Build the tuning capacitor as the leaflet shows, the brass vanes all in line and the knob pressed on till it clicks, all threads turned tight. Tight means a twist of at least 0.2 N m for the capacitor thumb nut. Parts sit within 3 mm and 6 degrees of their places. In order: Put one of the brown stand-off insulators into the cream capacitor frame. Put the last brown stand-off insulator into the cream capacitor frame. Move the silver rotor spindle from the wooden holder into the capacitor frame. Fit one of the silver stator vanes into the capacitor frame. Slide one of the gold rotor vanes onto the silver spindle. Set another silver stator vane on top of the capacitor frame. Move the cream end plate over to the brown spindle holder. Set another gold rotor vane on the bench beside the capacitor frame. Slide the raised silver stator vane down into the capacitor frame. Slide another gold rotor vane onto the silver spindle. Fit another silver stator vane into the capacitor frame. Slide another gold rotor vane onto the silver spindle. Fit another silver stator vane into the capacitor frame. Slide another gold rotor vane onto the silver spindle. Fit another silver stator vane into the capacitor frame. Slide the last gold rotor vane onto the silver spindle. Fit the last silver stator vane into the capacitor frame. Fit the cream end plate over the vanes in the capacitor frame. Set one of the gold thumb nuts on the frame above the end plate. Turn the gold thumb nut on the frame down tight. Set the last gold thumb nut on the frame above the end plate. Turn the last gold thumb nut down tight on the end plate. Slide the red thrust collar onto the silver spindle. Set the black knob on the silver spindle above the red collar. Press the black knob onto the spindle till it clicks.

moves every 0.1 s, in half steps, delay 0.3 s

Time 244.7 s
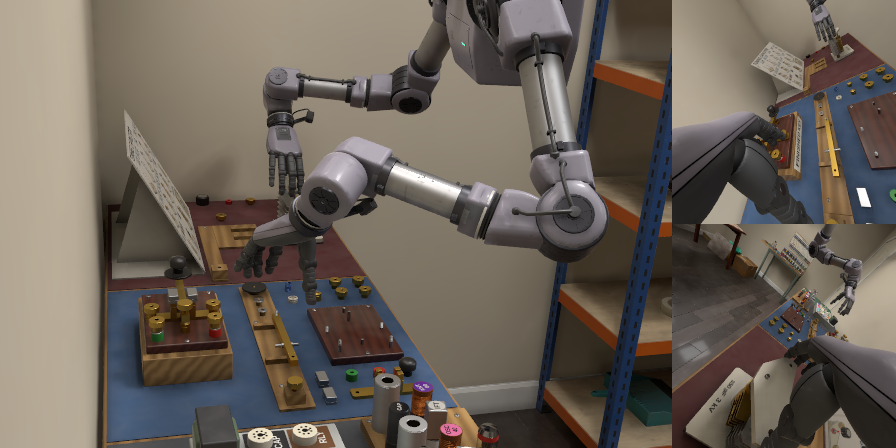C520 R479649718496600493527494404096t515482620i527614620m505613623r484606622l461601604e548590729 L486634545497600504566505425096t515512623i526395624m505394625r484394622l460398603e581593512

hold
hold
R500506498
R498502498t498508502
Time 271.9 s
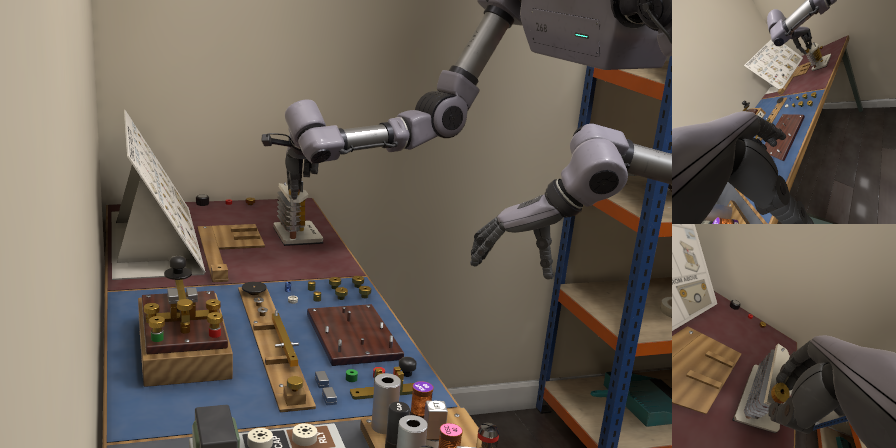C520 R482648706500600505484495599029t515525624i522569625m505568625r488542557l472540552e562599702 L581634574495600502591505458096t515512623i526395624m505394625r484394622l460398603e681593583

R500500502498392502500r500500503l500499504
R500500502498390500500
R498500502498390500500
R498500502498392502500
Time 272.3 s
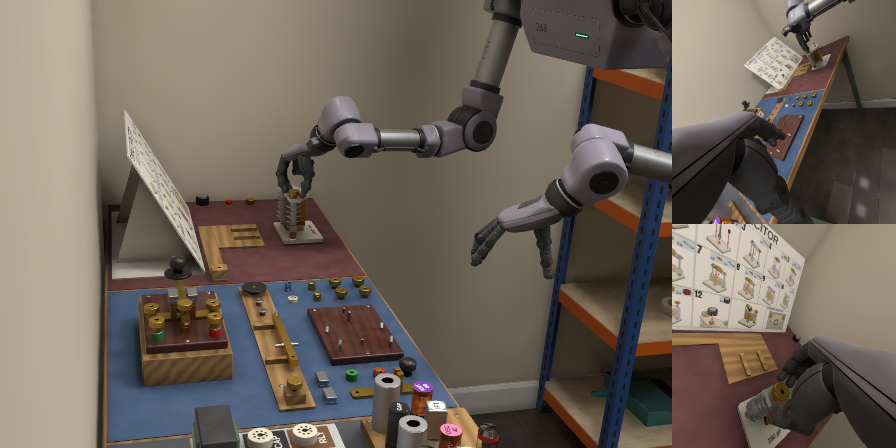C520 R483648706497600504422495562033t515523624i523571625m505571625r489540564l473538557e582608713 L581634574495600502591505458096t515512623i526395624m505394625r484394622l460398603e681593583

R498500500498390500500
R500500500498388498500
R498498500498388498500
R498498502498390498500
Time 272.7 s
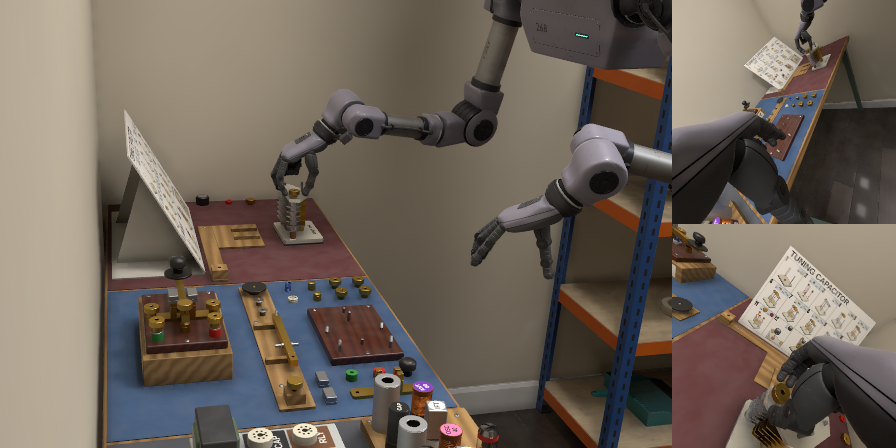C520 R483648706495600500404495473032t515523624i523570625m505571625r489540566l473538559e586610734 L581634574495600502591505458096t515512623i526395624m505394625r484394622l460398603e681593583

R496498502496390496500
R496498500498390496500
R496496500498388498500
R498496498498388496500
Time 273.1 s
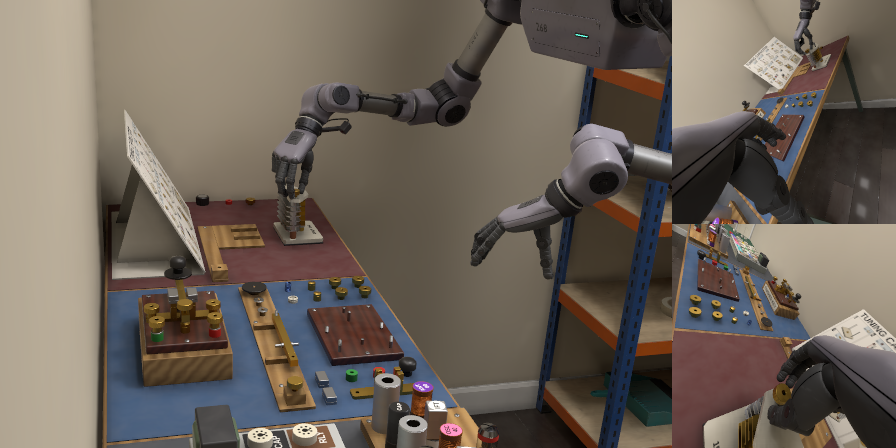C520 R483648706497600498455496411032t515523624i523570625m505571625r489540566l473538559e573602752 L581634574495600502591505458096t515512623i526395624m505394625r484394622l460398603e681593583

R500496498500394496500
R500496496500410496500
R502496498500432496500
R502496500502456498500
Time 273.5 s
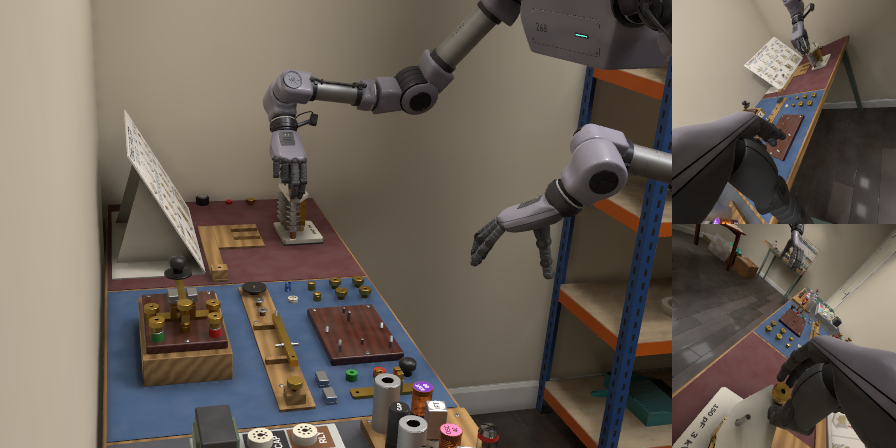C520 R482648706500600496537496407032t515523624i523570625m505571625r489540566l473538559e551594742 L581634574495600502591505458096t515512623i526395624m505394625r484394622l460398603e681593583

R500498500502478498500
R500498500502490498500
R500498500
hold
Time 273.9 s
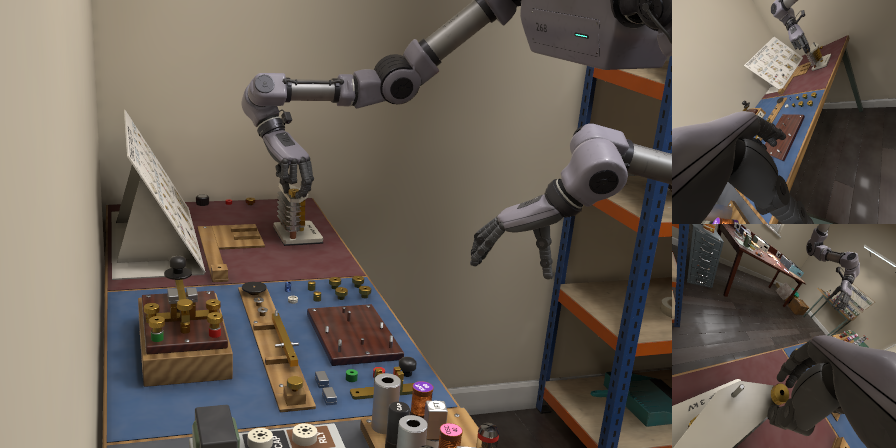C520 R482648706503600496574495432032t515523624i523570625m505571625r489540566l473538559e538585727 L581634574495600502591505458096t515512623i526395624m505394625r484394622l460398603e681593583

hold
Rt500501500
R502498500500504500500t500504500i500497500m500496500
R502498500500508500500
R500500502500514500500t500504500i500497500m500496500
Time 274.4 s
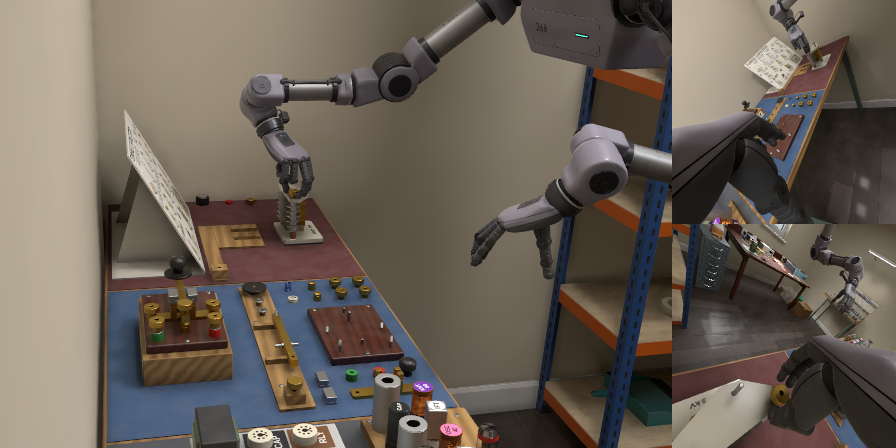C520 R482648706504600497575495434032t515523624i523570625m505571625r489540566l473538559e537583725 L581634574495600502591505458096t515512623i526395624m505394625r484394622l460398603e681593583

R498502502500532500500t500504500i500497500m500496500
R500502502498552500500t500498500i500497500m500496500
R502502504498572500500i500497500m500496500
R502500504500588500500i500496500
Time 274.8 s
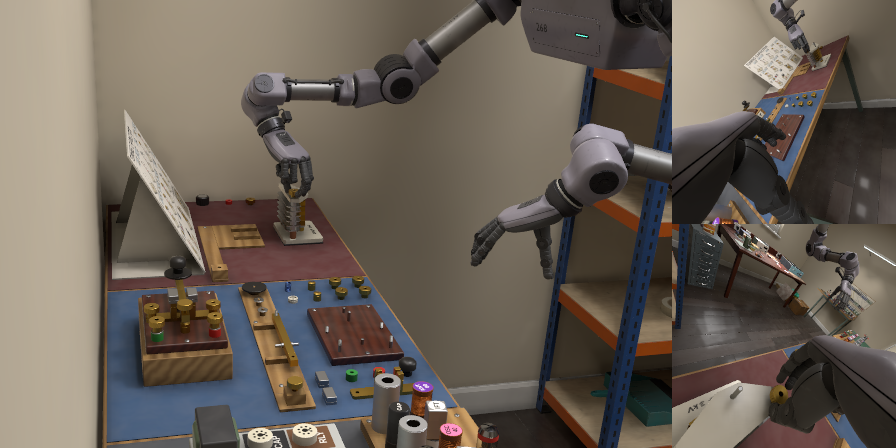C520 R482647706503600497571495430026t515526624i522567625m505567625r489540566l473538559e538585727 L581634574495600502591505458096t515512623i526395624m505394625r484394622l460398603e681593583

R504500502498594500500t500506499i500499500m500499500
R502500500498594502500t501512498i500497499m500497498r500500497l500500498
R502500500498594502500t501516496i500495498m500494497
R502500500498596502500t501512497r500500497l500500497
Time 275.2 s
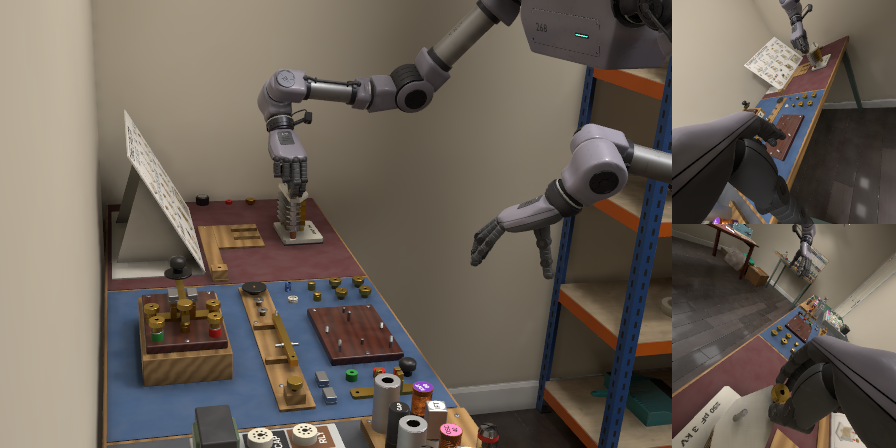C520 R482648706502600496528496404024t515525624i522565625m505564625r489540566l473538559e550593742 L581634574495600502591505458096t515512623i526395624m505394625r484394622l460398603e681593583

R502500500498594502500t501512497i500494499m500493498r500500497
R502500498498594502500l500500498
R502500498500594502500t502511497r500500497l500500498
R502500498500592502500r500501497l500500498
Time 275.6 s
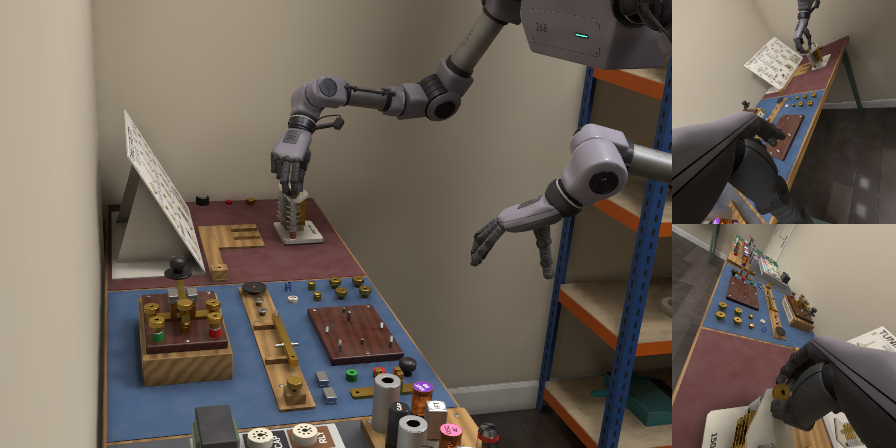C520 R483648706499600496467496406018t515531623i522564625m505564625r489540563l473538557e569600753 L581634574495600502591505458096t515512623i526395624m505394625r484394622l460398603e681593583

R500500498500592502500
R500500498502594500500r500501497l500501498
R502500498502596500500
R502500498502596500500
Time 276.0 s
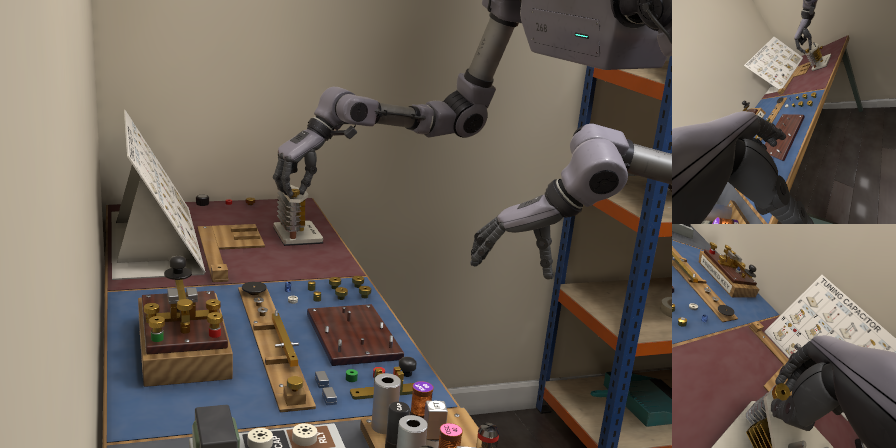C520 R483648706496600497410495457018t515531624i522564625m505564625r489540559l473538554e583608743 L581634574495600502591505458096t515512623i526395624m505394625r484394622l460398603e681593583

R502500498502594500500r500501499l500501498
R500500498504594500500
R500500498504592500500
R500500498502594500500
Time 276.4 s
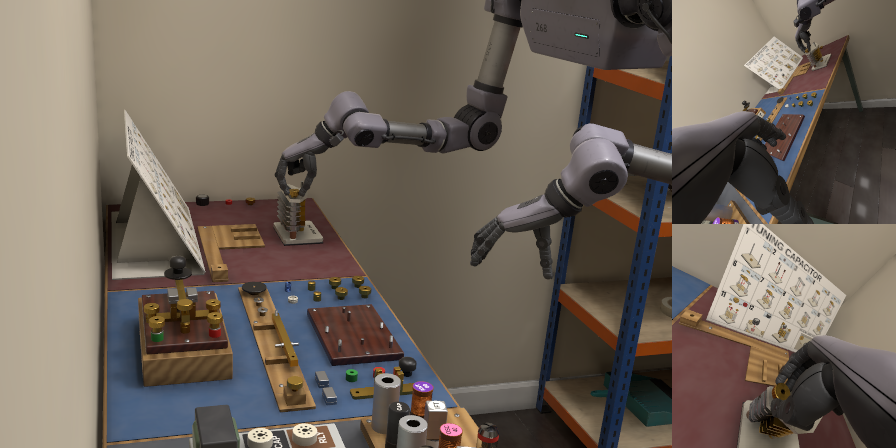C520 R483648706495600500404495526018t515531624i522564625m505564625r488541557l473539553e587610723 L581634574495600502591505458096t515512623i526395624m505394625r484394622l460398603e681593583

R500500498500592498500
R500500498500592498500
R500500500502592498500
R500500500502592498500
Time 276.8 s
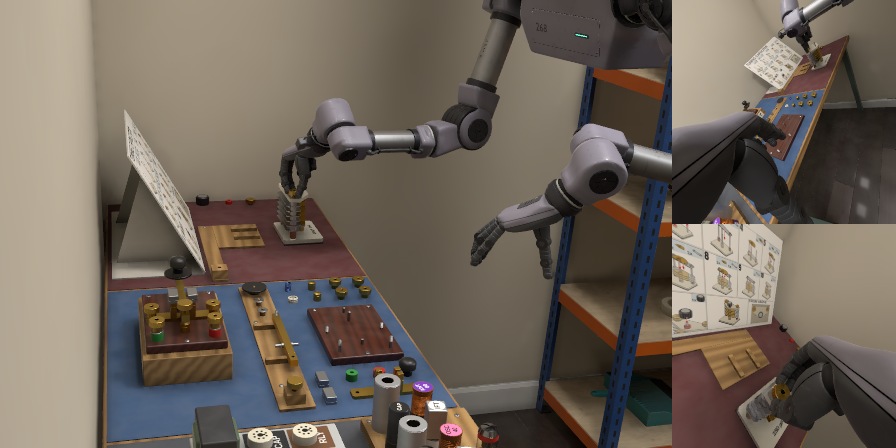C520 R483648706496600504445495583018t515531624i522564625m505564625r488542556l472540551e576606708 L581634574495600502591505458096t515512623i526395624m505394625r484394622l460398603e681593583

R502500502500578500500
R502500502500558500500
R504500502500532498500
hold
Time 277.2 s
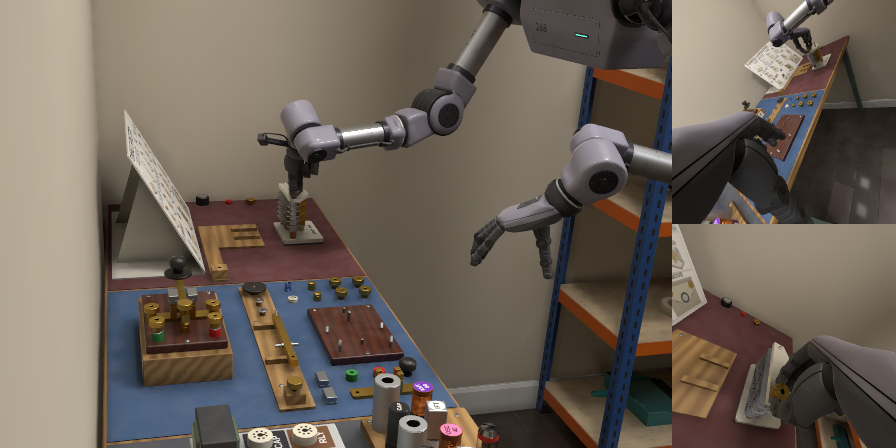C520 R482648706500600505511495599018t516531624i522564625m505564625r488542556l472540551e557595700 L581634574495600502591505458096t515512623i526395624m505394625r484394622l460398603e681593583

hold
R502500500500498500500t500509498i500495498m500496498r500501500l500501500
R502500500500496500500t500503499i500498499m500499499r500501500l500501500
R502500500500492500500t499500500i500501500m500501500r500499500l500499500
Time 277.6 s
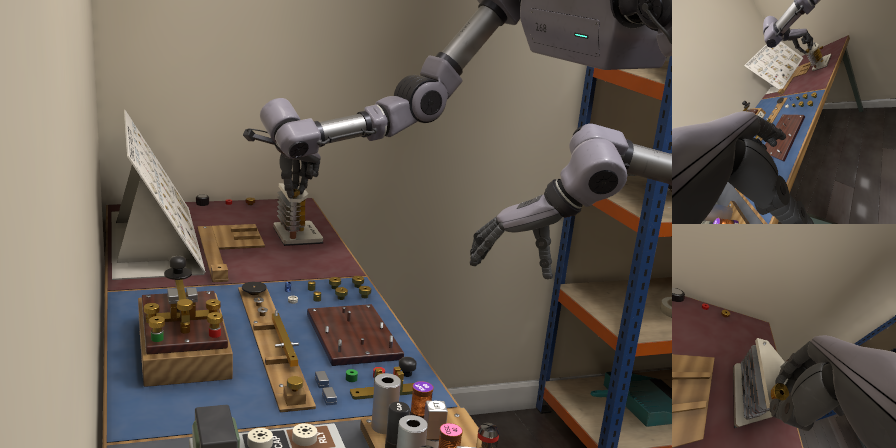C520 R482648706502600505538495592018t516530624i522564625m505563625r488542556l472540551e550590699 L580634574495600502591505458096t515512623i526395624m505394625r484394622l460398603e681593583

R502500500500484500500t500499500r500499500l500499500
R502500500500462500500i500501500m500501500
R502502500500440500500t500499500i500501500m500502500
R502502500498416500500t500497500i500503500m500504500
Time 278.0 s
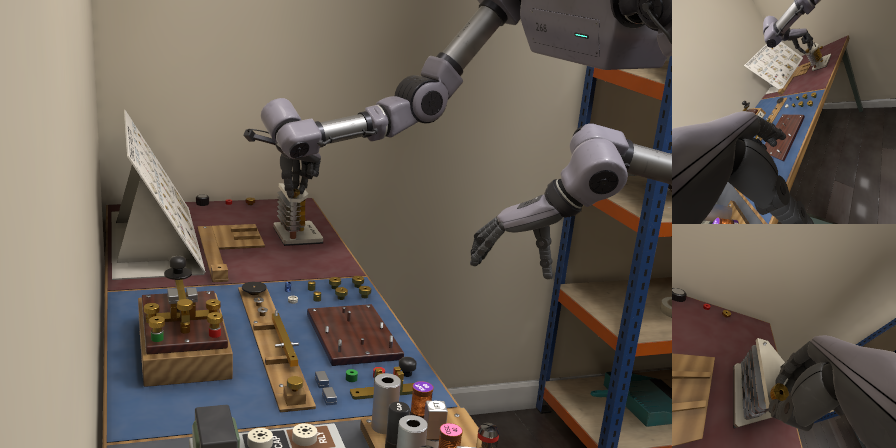C520 R482648706502600505536494593020t516529624i522564625m505563625r488543556l472540551e550590699 L581634574495600502591505458096t515512623i526395624m505394625r484394622l460398603e681593583

R500502500498398502500t499494500i501506500m500506500r500499503l500499502
R502500502500392502500t499496500r500499505l500499504
R502500502502388502500i500502500r500498506l500499505
R500500502500388502500r500499506l500499505
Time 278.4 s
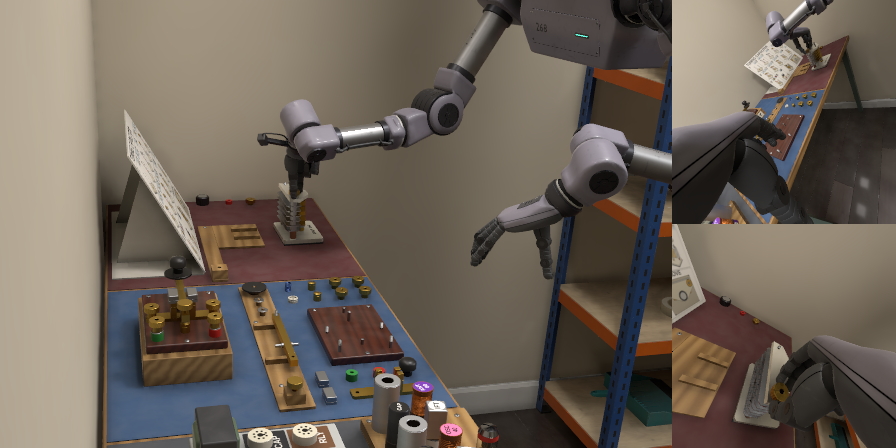C520 R483648706500600505494495600023t516528624i522567625m505565625r488542556l472539551e562599702 L581634574495600502591505458096t515512623i526395624m505394625r484394622l460398603e681593583

R500498502500388502500r500500505l500499505
R498498502498390502500
R498498502498388502500r500500502l500500502
R498498502498390502500
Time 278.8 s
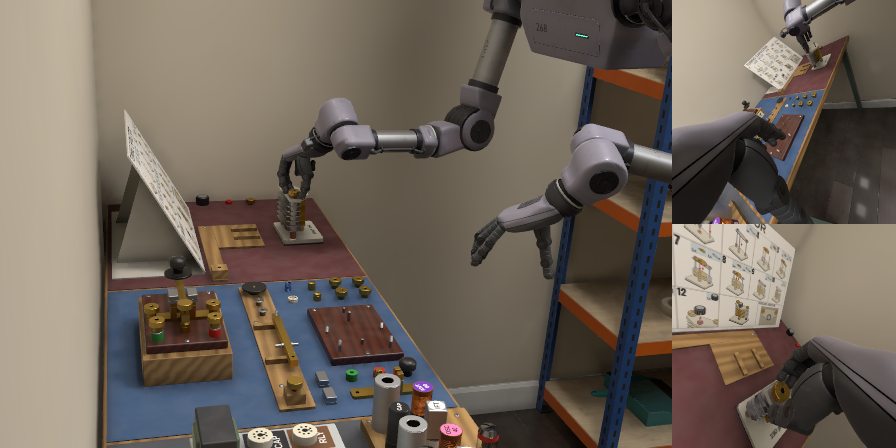C520 R483648706497600503422495562032t515524624i523571625m505570625r489540562l473538556e582608713 L581634574495600502591505458096t515512623i526395624m505394625r484394622l460398603e681593583

R498498500498386500500
R498496500498388500500
R498496500498388500500
R498498502498390498500
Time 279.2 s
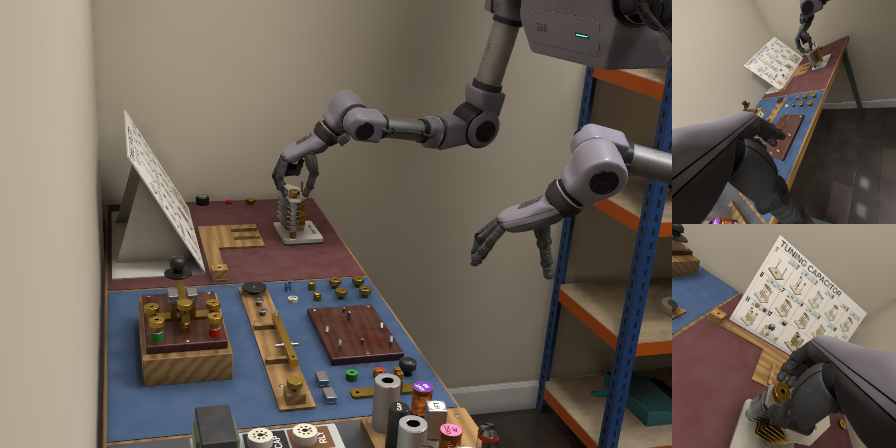C520 R483648706495600500401495484032t515524624i523570625m505570625r489540566l473537559e586610734 L581634574495600502591505458096t515512623i526395624m505394625r484394622l460398603e681593583

R498496500498386498500
R496496500498390498500
R496496500498388498500
R496496498498388498500
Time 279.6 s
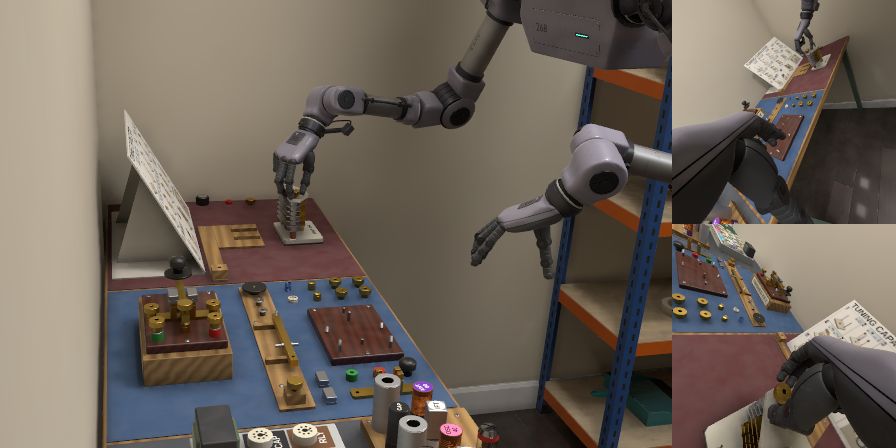C520 R483648706497600498438496422032t515524624i523570625m505570625r489540566l473537560e573602752 L581634574495600502591505458096t515512623i526395624m505394625r484394622l460398603e681593583

R496496496498394498500
R500496496498408496500
R502496498500430498500
R500496500502456498500
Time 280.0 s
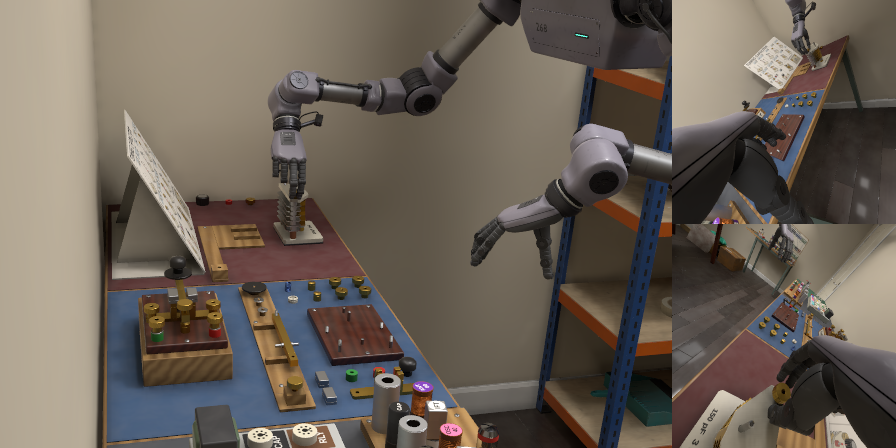C520 R483648707500600496527496404031t515524624i523570625m505570625r489540566l473537560e551594743 L581634574495600502591505458096t515512623i526395624m505394625r484394622l460398603e681593583

R500498500502476498500
R500498498502490500500
R500500500
hold
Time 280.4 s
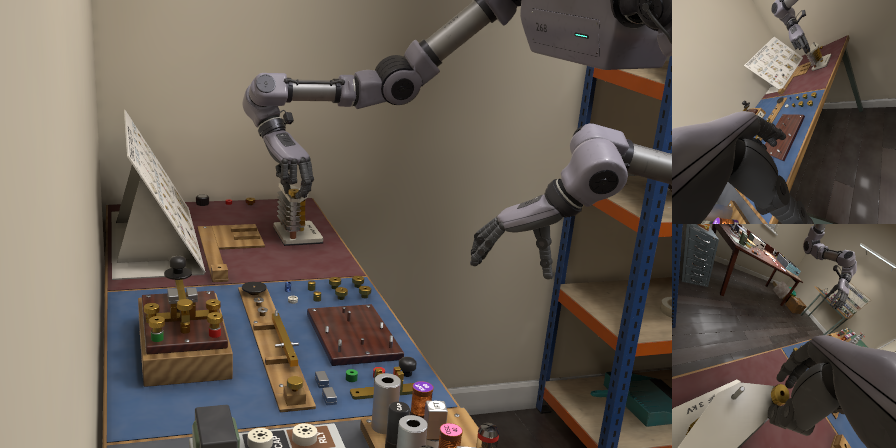C520 R483648706504600496572495431031t515524624i523570625m505570625r489540566l473537560e538584727 L581634574495600502591505458096t515512623i526395624m505394625r484394622l460398603e681593583

hold
hold
hold
R500500502t500503500i500496500m500497500
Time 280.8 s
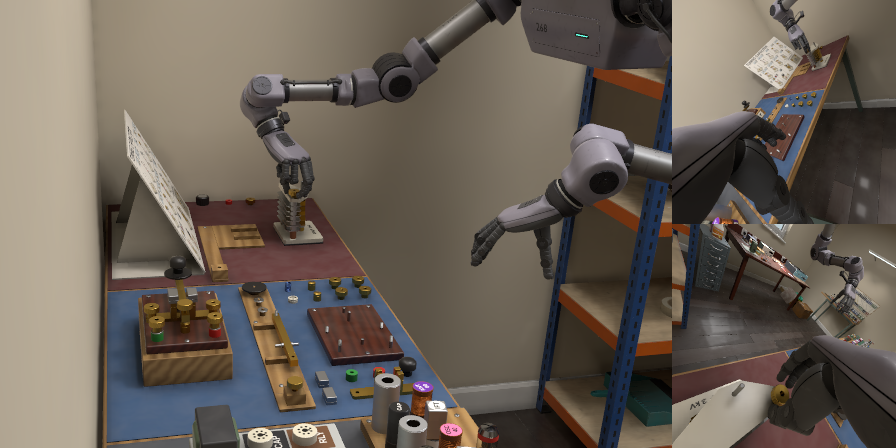C520 R483648706504600497575495435031t515524624i523570625m505570625r489540566l473537560e537583725 L581634574495600502591505458096t515512623i526395624m505394625r484394622l460398603e681593583

R498498502500504500500t500504500i500495500m500496500
R498498502500508500500i500495500m500496500
R500500502500514500500t500503500i500495500m500496500
R500502502500532500500t500503500m500496500
R500502502500554500500t500503500i500499500m500496500
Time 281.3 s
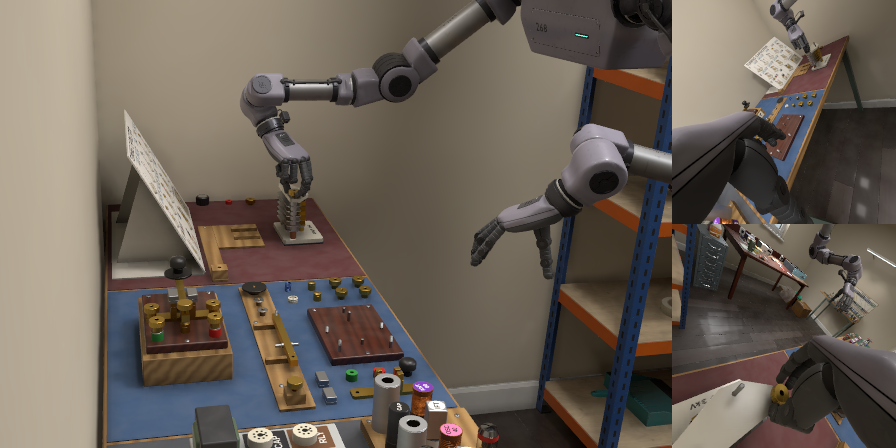C520 R482647706504600497574495433025t515526624i522567625m505567625r489540566l473537560e537583725 L581634574495600502591505458096t515512623i526395624m505394625r484394622l460398603e681593583

R500502504498572500500t500504500
R500500504498586502500t500503499i500496499
R502500504500592502500t501508498i499492498m500496498r500500497l500500498
R502500502498594500500t501511496i499489497m500493496
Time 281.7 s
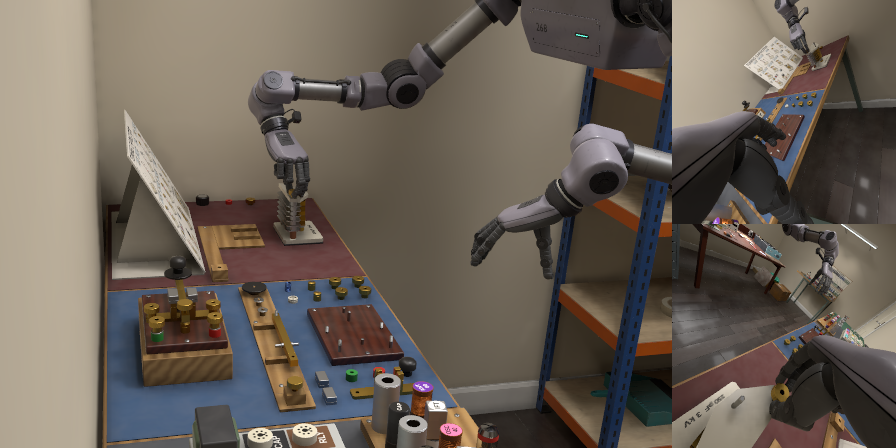C520 R482648706503600497556496417021t515529624i522565626m505564625r489540566l473537560e542588733 L581634574495600502591505458096t515512623i526395624m505394625r484394622l460398603e681593583

R500500502498594500500i499490497r500500497l500500497
R502500502498594502500t502511497r500500497
R502500500500594502500m500494498r500500497l500500498
R502500500500596502500l500500498
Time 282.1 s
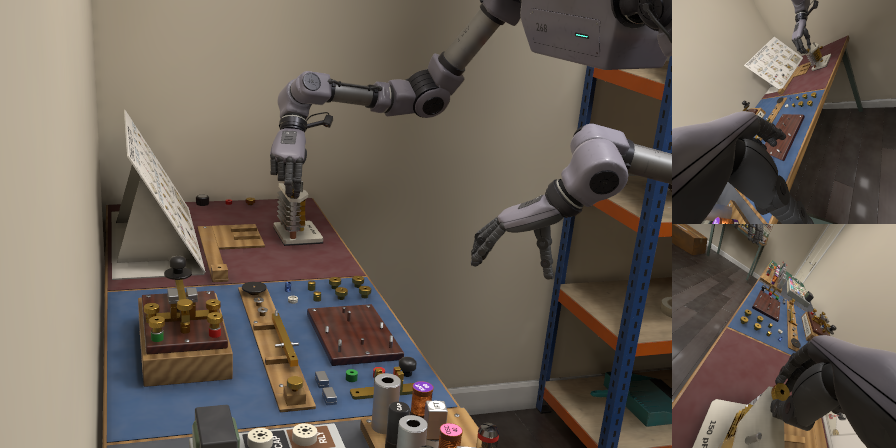C520 R483648707500600496493496400018t515531624i522564626m505563625r489540564l473537558e559597750 L581634574495600502591505458096t515512623i526395624m505394625r484394622l460398603e681593583

R500500500500594502500r500500497l500500498
R500500500500594502500
R502500500502594502500r500501497l500501498
R502500500502596502500
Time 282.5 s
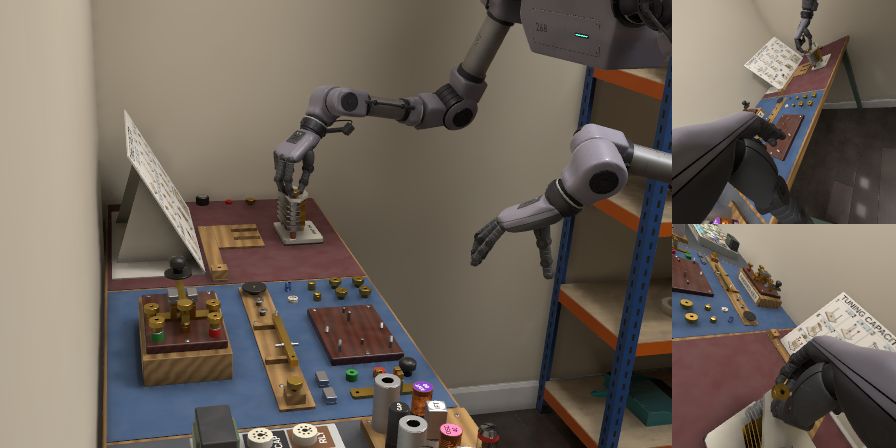C520 R483648706497600497424496435018t515531624i522564626m505563625r489540560l473537555e577604751 L581634574495600502591505458096t515512623i526395624m505394625r484394622l460398603e681593583

R500500500502594502500
R500500498504592500500r500501499l500501498
R500500498504594500500
R500500498502592500500t501509498i499492498m500495498r500501499
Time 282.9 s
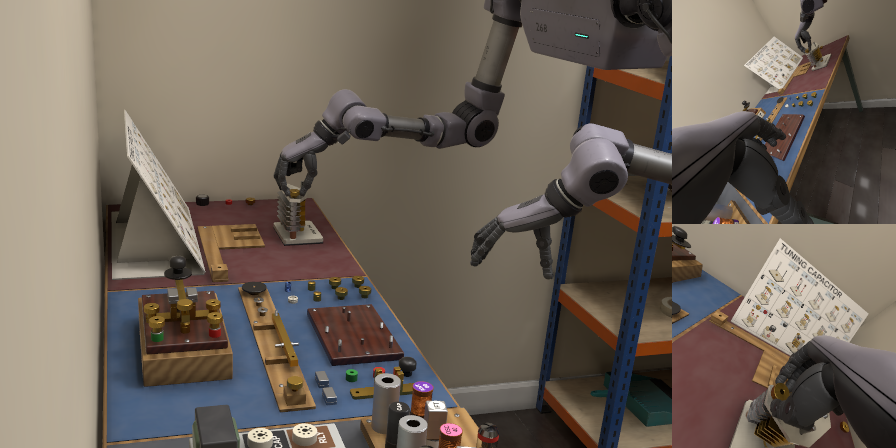C520 R483648706495600499400495501018t515531624i522564626m505563625r488541557l473538553e587610733 L581634574495600502591505458096t515512623i526395624m505394625r484394622l460398603e681593583

R500500498502594500500t502511497r500501499l500501499
R498500498502594500500
R498500498502592500500
R498500498500592500500
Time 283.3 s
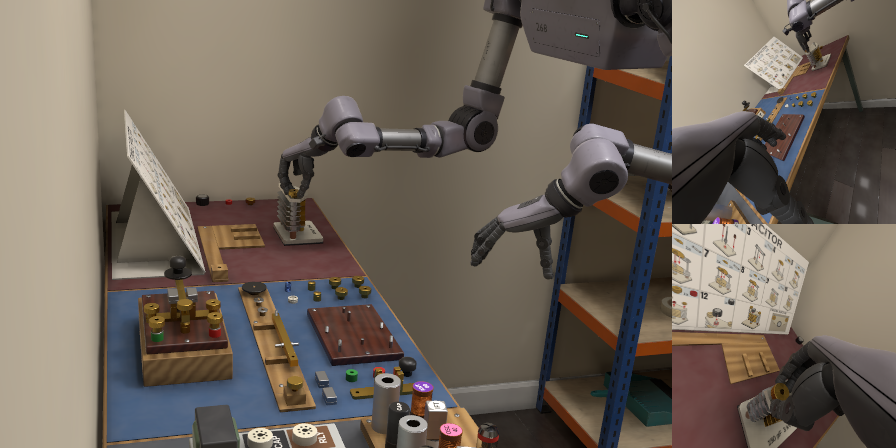C520 R483648706496600503425495566018t515530624i522564626m505562625r488542556l472539551e583609714 L581634574495600502591505458096t515512623i526395624m505394625r484394622l460398603e681593583

R498500500500594500500
R498500500500590498500
R498498502500578498500
R498498504500558498500
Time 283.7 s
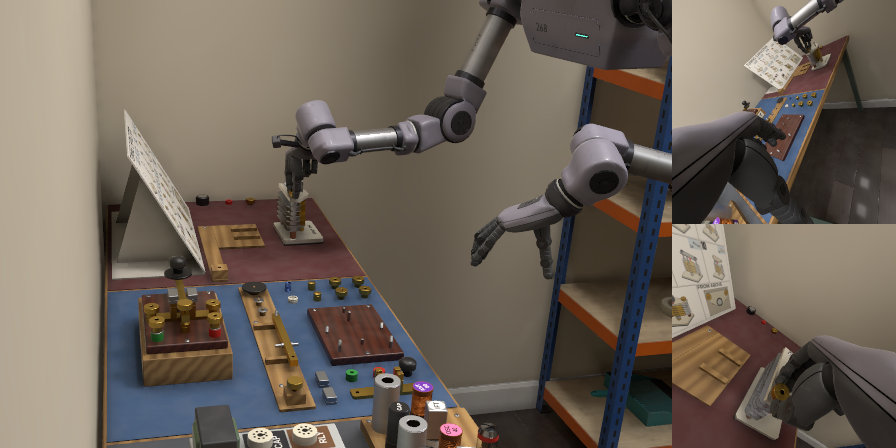C520 R482648706498600505485495599018t515530624i522564626m505562625r488543556l472540551e567602703 L581634574495600502591505458096t515512623i526395624m505394625r484394622l460398603e681593583

R500498502500534498500
hold
Rt502510498i499493498m500496499
Rt501508498i500494498m500498499
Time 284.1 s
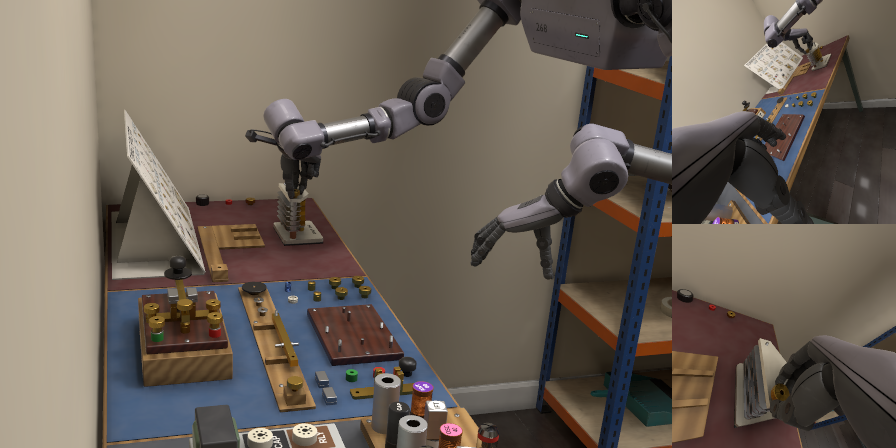C520 R482648706502600505536495593018t515530624i522563626m505562625r488543556l472540551e551591699 L581634574495600502591505458096t515512623i526395624m505394625r484394622l460398603e681593583

Rt501509498m500497499
R500500502t501506499i500496499m500498499
Rt500502500i500499500m500499500
R500500502500498500500t501500500i500501500m500501500
R500500500500492500500t500500499
R500500500500484500500t500500499i500501500m500501500
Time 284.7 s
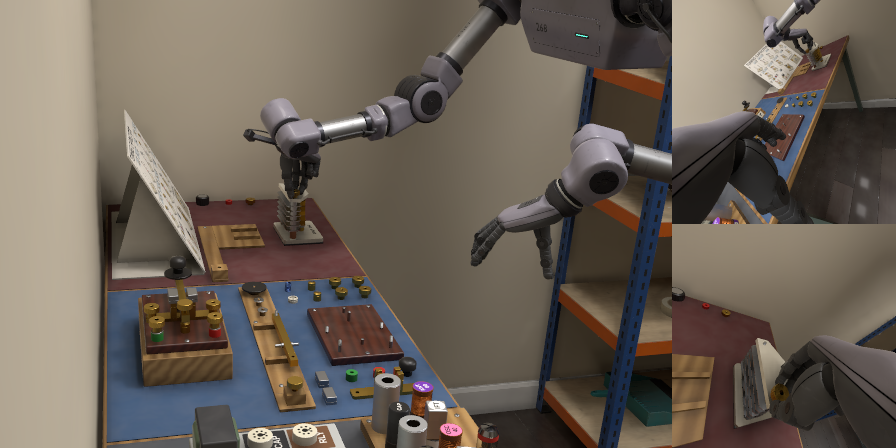C520 R482648706502600505538495592019t515529624i522563626m505562625r488543556l472540551e550590699 L581634574495600502591505458096t515512623i526395624m505394625r484394622l460398603e681593583

R500500500500466500500t500499500i500501500m500501500
R500500500500444500500t500497500i500503500m500503500
R502502500500418500500t500494500i501507500m500507500r500499503l500499502
R504502500500398500500t500496500i501506500r500498506l501498505
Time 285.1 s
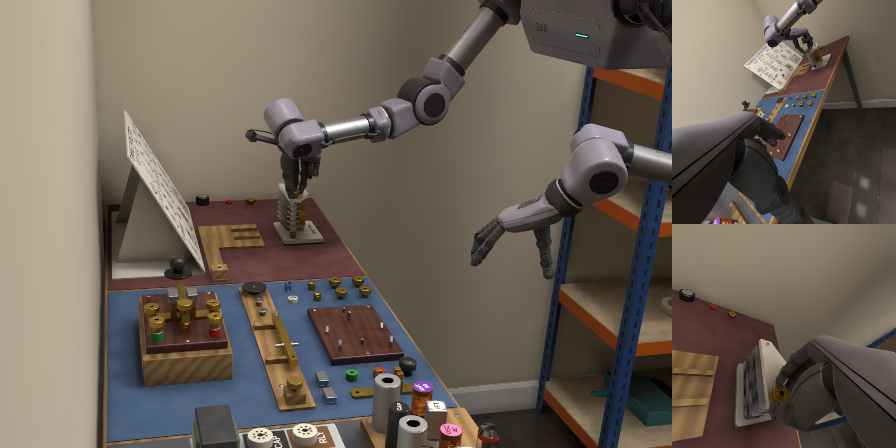C520 R482648706502600505529495596022t515527624i522564626m505563625r488543556l472540551e551591700 L581634574495600502591505458096t515512623i526395624m505394625r484394622l460398603e681593583

R504502502500392502500t500498500i500503500r500498508l501498506
R502500502500388502500l500499505
R500500502500390500500t500501500r500500504l500500504
R500500500500390500500r500500503
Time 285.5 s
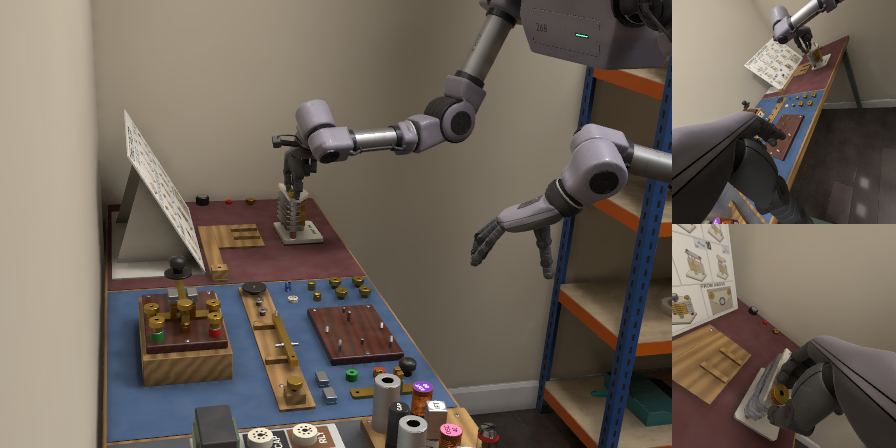C520 R482648706499600505474495597032t515523624i523570626m505569625r488541558l473539553e567602704 L581634574495600502591505458096t515512623i526395624m505394625r484394622l460398603e681593583

R500500500498390502500
R500500502498390502500
R498500502498388500500
R496498500498390500500
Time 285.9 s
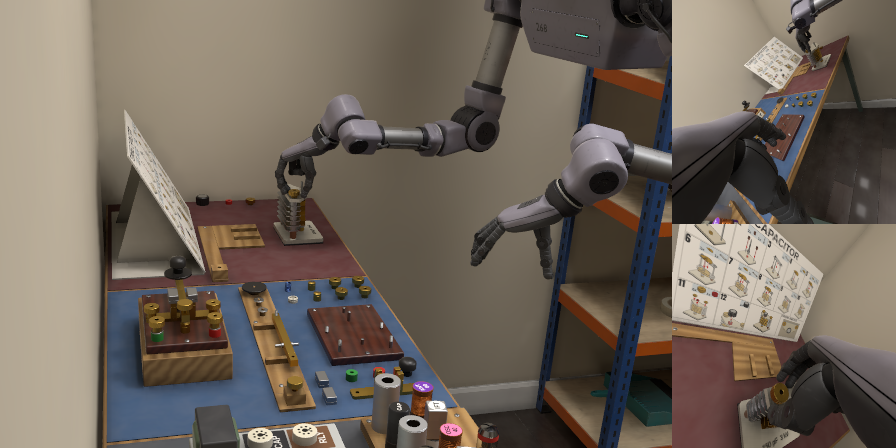C520 R483648706496600503407495535032t515523624i523570626m505570625r489540565l473538559e584609717 L581634574495600502591505458096t515512623i526395624m505394625r484394622l460398603e681593583

R498498500496388498500
R500498500496388498500
R498498502498388498500
R496498500498390498500
